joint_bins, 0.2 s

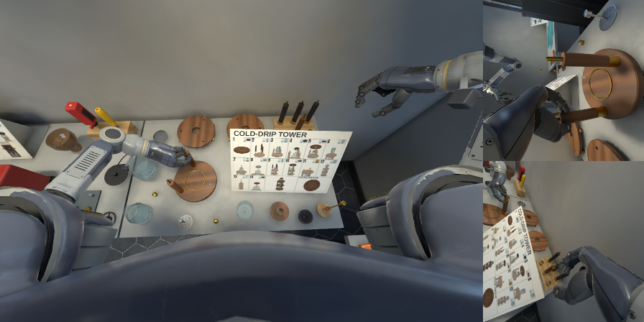R joints 83 59 -48 103 86 -100 -31, 401 -367 393, 4 3 -100, 77 64 5, 33, tips 15 23 125, 24 71 125, 6 71 125, -10 40 66, -22 39 59. L joints 78 54 -104 77 116 -74 -159, 408 211 138, 49 -51 -71, 69 72 -4, 17, tips 13 -30 124, 24 -59 123, 9 -66 125, -10 -43 56, -22 -42 51. Torso joints 709. Base. Head -3 66. Camera 92 -2 767, 41 -2 -91, -5 -100 0

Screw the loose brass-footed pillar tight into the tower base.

128 128 128 128 128 128 128 89 128 128 128 128 128 128 128 128 128 128 128 128 128 128 128 128 128 128 128 128 128 128 60 128 131 128 128 125 129 129 125 128 128 128 128 128 128 128 128 128 128 128 128 128
